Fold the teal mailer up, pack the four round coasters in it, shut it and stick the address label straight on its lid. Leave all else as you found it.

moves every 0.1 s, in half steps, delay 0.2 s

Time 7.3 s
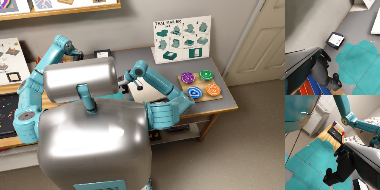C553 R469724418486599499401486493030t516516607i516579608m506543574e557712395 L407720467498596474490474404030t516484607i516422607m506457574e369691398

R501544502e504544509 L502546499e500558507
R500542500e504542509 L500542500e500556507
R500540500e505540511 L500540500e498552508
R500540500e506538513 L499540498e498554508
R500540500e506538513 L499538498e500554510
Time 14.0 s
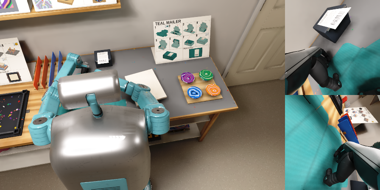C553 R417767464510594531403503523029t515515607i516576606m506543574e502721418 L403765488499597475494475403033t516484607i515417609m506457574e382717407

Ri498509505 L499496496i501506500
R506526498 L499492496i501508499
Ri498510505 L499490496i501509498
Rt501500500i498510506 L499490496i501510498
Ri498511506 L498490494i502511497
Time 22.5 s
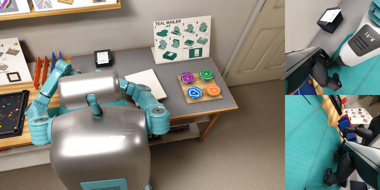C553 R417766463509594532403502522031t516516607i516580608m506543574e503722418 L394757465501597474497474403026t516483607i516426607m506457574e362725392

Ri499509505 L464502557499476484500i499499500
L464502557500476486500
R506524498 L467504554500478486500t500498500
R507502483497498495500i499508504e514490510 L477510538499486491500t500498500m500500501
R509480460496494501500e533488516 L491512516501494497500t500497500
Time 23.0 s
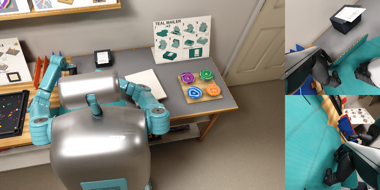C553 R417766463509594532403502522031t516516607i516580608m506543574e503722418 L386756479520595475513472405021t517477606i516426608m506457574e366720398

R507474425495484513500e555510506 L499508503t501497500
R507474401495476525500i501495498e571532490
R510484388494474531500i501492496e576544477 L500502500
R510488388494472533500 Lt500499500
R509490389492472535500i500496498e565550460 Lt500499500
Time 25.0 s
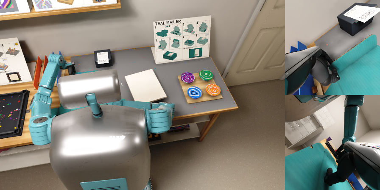C553 R420760399440580508421443475029t515517607i516578608m506543574e539741402 L385758481522595476515472405004t518468606i519442608m506456574e367720399

L500500500t500497500i500505499
L502498499t500497500i500502499
Rt502497500 Lt500497500i500500499
Lt500497500
Lt500496500
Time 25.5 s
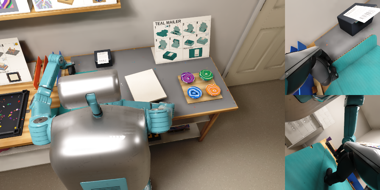C553 R420760399440580508421444475029t515517607i516578608m506543574e539741402 L386758481522595476515472405000t518463606i519447608m506456574e367720399

R500512500t502497500 Lt501494496i502507496m500500499
Lt502487491i503514491m500500497
Lt503482487i504519486
Lm500500497
Lt503481487i504519486m500500497
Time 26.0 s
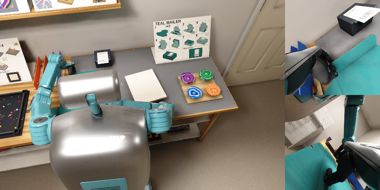C553 R420760399440580508421444474030t516516607i516578608m506543574e539741402 L385758481522595476515472405000t518461606i520447607m506456572e367720399

Lm500500497
Lm500500497
hold
Lt503481486m500500497
hold
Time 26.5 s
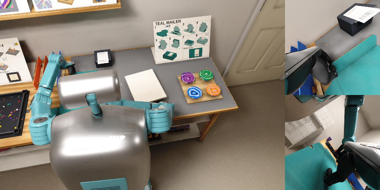C553 R420760399440580508422444474030t516516607i516578608m506543574e539741402 L386758481522595476515472405000t518461606i519447608m506456567e367720399

Rt502497499 Lm500500497
hold
Rt503496499 L500498500m500499498
L501488497505498497500
L502474496509498492500
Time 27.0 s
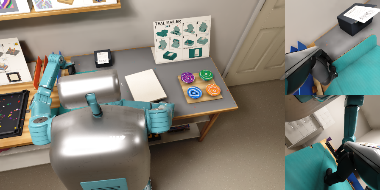C553 R420760399440580508422444474030t516516607i516578608m506543574e539741402 L386757481522595476515473405000t517461606i519447608m506455564e367720399

L500456490515496487500
L503438483521496481500
L504422471527496476500
L506410459531496471500
L507404444535498466500
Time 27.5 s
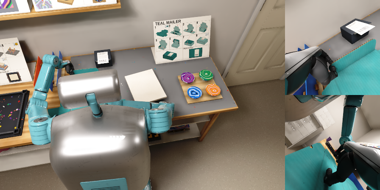C553 R420760399440580508422444474030t516516607i516578608m506543574e539740403 L387744477535593492516486402000t517461606i519447608m506455563e360723391

L510404430538500464500
L513412416539502461500
L516422407538506457500
L519434397538510457500
L520444391538514457500
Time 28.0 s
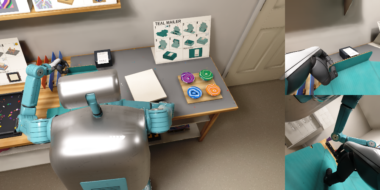C553 R420760399440580508422444474030t516515607i516578608m506543574e539740403 L390720459563575523516516403000t518461606i519447608m506455563e351733369

Rt502497499 L522460388538516457500
L521474383538518459500e569568385
L522488378533516470500e584560386
L522500378530514480500e592546388
L522514380525512487500e599530390
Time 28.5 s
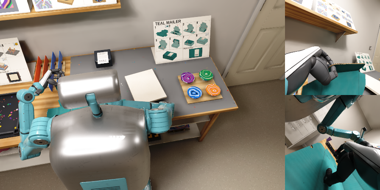C553 R420760399440580508422444474031t516515607i516578608m506543574e539740403 L397707426586537534515546413000t518461607i519447608m506455563e363748338

L521526386522510492500e607518395
L521538393520508494500e600498392
L521546403519508496500e581474386
L518548417518508497500e560460397
Rt502498499 L514546432515508497500e542458417
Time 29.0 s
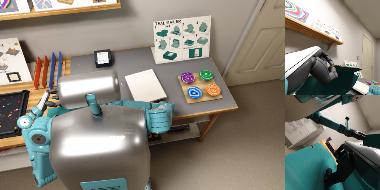C553 R420760399440580508421444474031t516515607i516578608m506543574e539741403 L401713400590526536513561422000t516463607i519447607m506455563e388750309

L512542450511506498500e525464441
L509534467506504498500t505478484i504518487m500500499e510470459
L506522484e502484479
L505512497500502500500e498494494
hold
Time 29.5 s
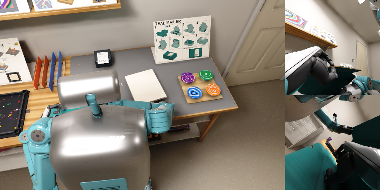C553 R420760399440580508421444474031t516515607i516578608m506543574e539741402 L403721388591521535512569428000t516463607i519447607m506455563e395742294

hold
hold
L502498513496500501500t503488493i502510494e482500503
Rt502498499 L499490527493500500500t500499500i500501500e463500506
L497478546488498501500t500501500i500499500e439500518
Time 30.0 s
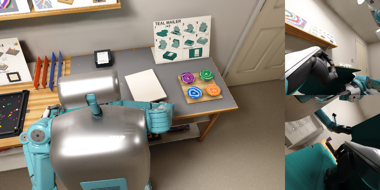C553 R420760399440580508421444474030t516515607i516578608m506543574e539741402 L403720388591521535512568428000t516463607i519447607m506455562e393741294

L492466559486498500500t500502500i500498500
L479460558486496500500t501502500i500498500
L460462552487496502500t501503500i500497500
Rt502498499 L437474532491498504500t501507500i499490500m500501504
R501508502 L424488516497504509500t500511499i498485500m500502507
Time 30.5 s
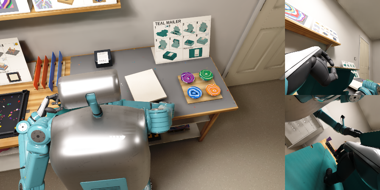C553 R420760399440580508421444474030t516516607i516578608m506543574e539741402 L399712400590526534512560421002t516466608i519444608m506455562e373741301

R514486510496504498500 L447502515502516530500t500514500i498483500m500501508
R531462520493510493500 L480512524505528550500t499511500i498486500m500500507
R560456541488522482500 L504516527505536560500t499508500m500500505e397448569
R585468560484532470500t499500500 L513518525505536560500e402434570
R598478571481538465500t498500500 L517520525506536561500
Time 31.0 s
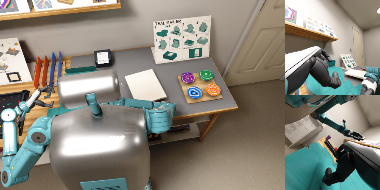C553 R429754405450586509414451487031t518515607i516578608m506543574e543739402 L389714406580558516473558423028t515483607i516423608m506457573e351733315

R600480574479542463500 L520520525506536561500m500500501
R601480576481542462500 L520520525504536563500t501501500e424392577
R593482572482538464500 L519520524505536560500e431362572
R561488546489524476500 L516518520505530550500e449358560
L513514515503524539500e468348549
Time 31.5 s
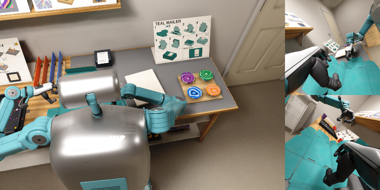C553 R455750423481598505405481525031t516515607i516578608m506543574e555729406 L392720411540592499424532443030t516484607i516422608m506457574e330707335

R502500503 L511512512504520534500e486328546
L509514513505520538500e511318555
L519520516504528548500
L520520518505528545500
L514512510503516525500
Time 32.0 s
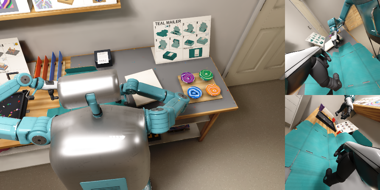C553 R457749424483598505405483526031t516515607i516578608m506543574e556727407 L394725415502600497407500463030t516485607i516422608m506457574e330662350

hold
hold
L500500500500500500500
L501500502
hold
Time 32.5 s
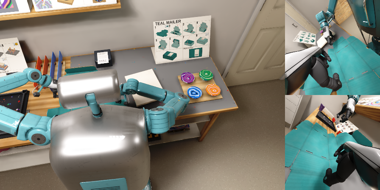C553 R457749424483598505405483526031t516515607i516578608m506543574e556727407 L395726416495600498406495467030t516485607i516422608m506457574e334654357

hold
B495503501
B486509503
B474516505
B463522506
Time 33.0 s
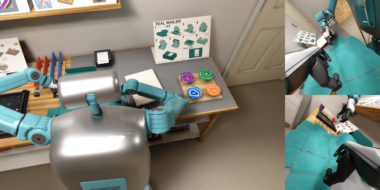C553 R454750420483598504405483526031t516515607i516578608m506543574e555727404 L393726412495600498406494467030t516485607i516422608m506457574e332654354

B455527507
B450530508
B447532509
B448532510
B451530509
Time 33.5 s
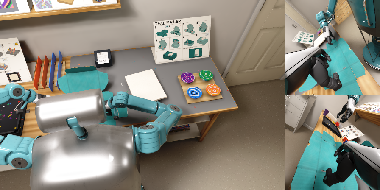C553 R439749392483598504404483523031t516515607i516578608m506543574e541727381 L377726381495600498407494464030t516485607i516422608m506457574e320654324

B456526508
R501500502 B464521506
B475515504
B486508502
hold
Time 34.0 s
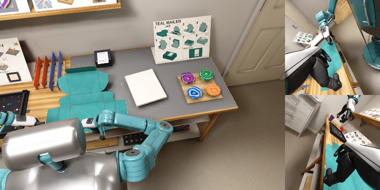C553 R427749370483598504404483521031t516515607i516578608m506543574e528727360 L366725358495600498408495461030t516485607i516422608m506457574e309654297

hold
hold
hold
hold
hold
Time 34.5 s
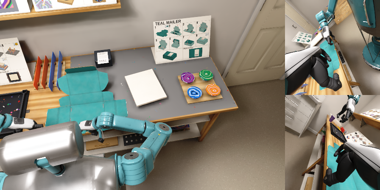C553 R427749370483598504404483520031t516515607i516578608m506543574e528727359 L366726358495600498408494461030t516485607i516422608m506457574e309654296

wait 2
L494500502500498500500
L485498506502494499500
L472496509503490498500
L462496512505486497500
L451498514507482495500e488526465
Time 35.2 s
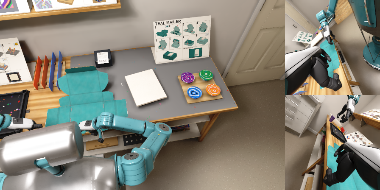C553 R427749370483598504404483521031t516515607i516578608m506543574e528727359 L363725359496600499409496458030t516485607i516422608m506457574e308656293

L445500516505478494500
L441502516507476493500
L440510515508476490500
L443518515505478487500
L452526519504480485500
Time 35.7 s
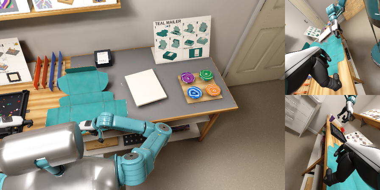C553 R427749370483598504404483520031t516515607i516578608m506543574e528727359 L351725363502600504418503443030t516485607i516422608m506457574e304669283

L464534522503482483500e495576489
Re498500501 L479542526502484482500e498586501
L497548531499490481500e503594515
L520550540497498482500e509596538
L541550549497504482500e516590555
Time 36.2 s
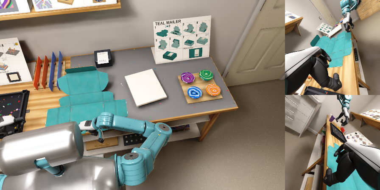C553 R427749370483598504404483521031t516515607i516578608m506543574e528727359 L342734369517598508430517430030t516485607i516422608m506457574e303691281

L562548554497510485500e523582572
L581540558496516491500e529568584
L594532559497520495500e534552595
L601522559497524499500e539536602
L605514554499526506500e544520606
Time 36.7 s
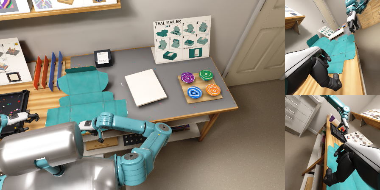C553 R427749370483598504404483521031t516515607i516578608m506543574e528727359 L357746382530595502427524436030t516485607i516422608m506457574e309711301

L605506549501528512500e547504604
L598500544501526516500e550490597
L588496536504526519500e550480590
L578492531505524521500e548472581
L567492527506522523500e546468570
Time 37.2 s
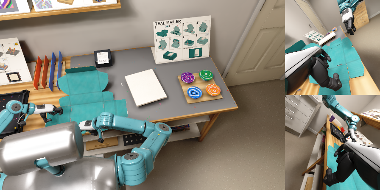C553 R427749370483598504404483521031t516515607i516578608m506543574e528727359 L384748395521598495412516455030t516485607i516422608m506457574e322712328

L555490523505518521500e543466558
L542490519505514521500e537468547
L532492514505512518500e531472537
L522494511505510514500e523478526
L515496507503506508500e516484516
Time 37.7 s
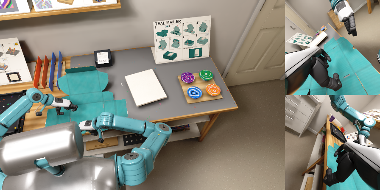C553 R427749370483598504404483521031t516515607i516578608m506543574e528727359 L398746402499600497404498472030t516485607i516422608m506457574e333704343

L507498503502502503500
L501498502501500502500
L500500500
hold
hold
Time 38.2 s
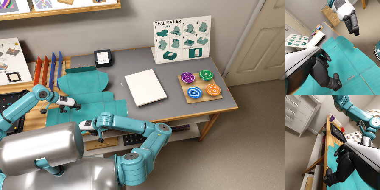C553 R427749370483598504404483521031t516515607i516578608m506543574e528727359 L400746403495600499403495475030t516485607i516422608m506457574e335701345

R502510511501530502500 L497536524
R505518521502558503500 L497570548
R504522527503572505500 L497586556
R505522528504574502500 L496580551
R504522527504576502500 L497562531
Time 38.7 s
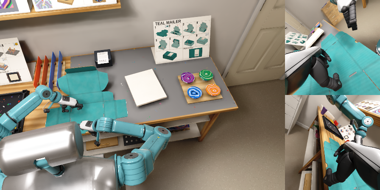C553 R428753374484598510416481550031t516515607i516578608m506543574e526734354 L400757410495600498403495475030t516485607i516422608m506457574e341706348

R504522527505576504500 L499542513
R504524527505574504500 L499532503
R504526527504572502500e429538474 L500526500
R501530523504560502500e440528480 L497522499
R501534519503544501500 L496522498i499498502
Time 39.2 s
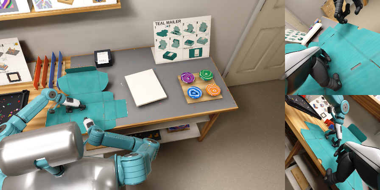C553 R430759382493597522470477593031t516515607i516578608m506543574e510746345 L400767415496600499403496475030t516485607i517423606m506457574e347711349

R500534514502524499500
R500528510 Li499497503
R499516506 Lt499500500
R499508503
Li498496504
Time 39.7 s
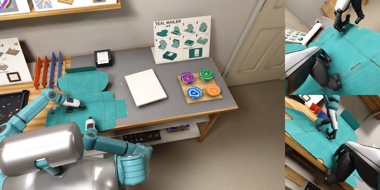C553 R430766384496597524484476596031t516515607i516578608m506543574e505750342 L400767415496600500403496475030t516484607i516423606m506457574e347711349

hold
Li498495504
hold
R499500503 Li498494504
R499500506 Li498494505
Li498493505
hold
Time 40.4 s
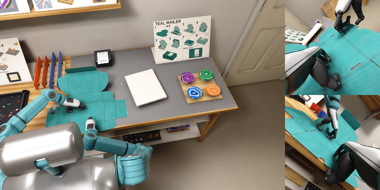C553 R430766384496597524484476596031t516515607i516578608m506543574e505750342 L400767415496600500403496475030t516485607i516423606m506457574e347711349

Li498492505
hold
Li498491505
R499500506
R499500513 Li498490505
R499500516
R499502516
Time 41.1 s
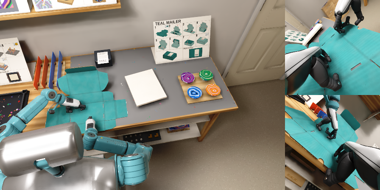C553 R430766385496597524484476596031t516515607i516578608m506543574e505749342 L400767415497600500403497475030t515484607i516423607m506457574e347711349

R499500516t500501500 Li497489505
Rt500502499
R500496510t501503499
R500494510 Li498489505
R500488510t501504499
